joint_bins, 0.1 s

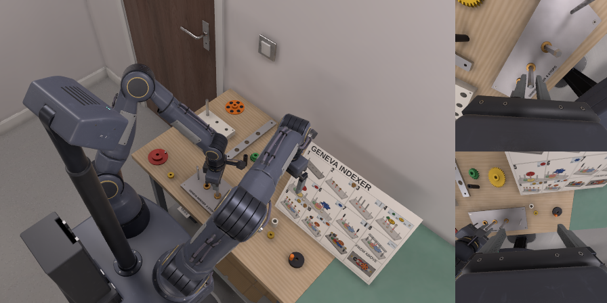R joints -11 17 3 87 -21 82 18, 454 -201 311, 0 0 -100, 0 -100 0, 110. L joints -21 40 12 111 -36 46 0, 380 24 100, 0 0 -100, -86 -51 0, 20. Torso joints 518. Base. Camera -132 -559 1292, 43 44 -79, 72 -69 0

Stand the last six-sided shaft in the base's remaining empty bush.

128 128 128 128 128 128 128 255 128 125 129 127 130 131 126 46 128 128 128 128
